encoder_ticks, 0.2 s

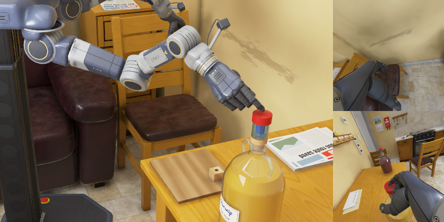R joints 13 79 40 61 -33 -67 47, 674 -564 402, 76 9 -64, 12 -99 0, 38, tips 15 10 124, 15 83 125, 6 43 74, -10 40 66, -21 39 59. L joints 43 97 -82 100 62 -103 103, 520 236 271, 3 -5 -100, -63 -77 2, 96, tips 15 12 123, 21 -106 124, 4 -106 125, -13 -107 122, -28 -104 102. Torso joints 548. Base. Camera 398 -1660 950, 4 88 -47, 100 -3 2
2197,2945,2505,2740,1677,1286,2584,38,15,10,124,15,83,125,6,43,74,-10,40,66,-21,39,59,2542,3146,1110,3187,2751,872,3221,96,15,12,123,21,-106,124,4,-106,125,-13,-107,122,-28,-104,102,548,0,0,2048

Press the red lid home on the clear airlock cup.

2193,2932,2508,2748,1683,1291,2581,38,15,11,124,15,83,125,6,43,74,-10,40,66,-21,39,59,2542,3146,1110,3187,2751,873,3221,96,15,12,123,21,-106,124,4,-106,125,-13,-107,122,-28,-104,102,548,0,0,2048
